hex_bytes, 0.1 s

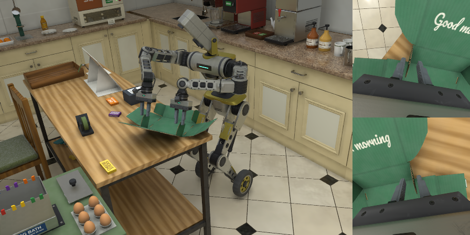R -252 878 1743, -17 94 -30, -86 1 51, 30. L -55 881 1621, -17 94 -29, -86 0 52, 30. Base. Camera 1781, -4 46 88, 100 8 0

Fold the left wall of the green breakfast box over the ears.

7E87FD84F800800800BA47EB7FB842800800800B95800800800
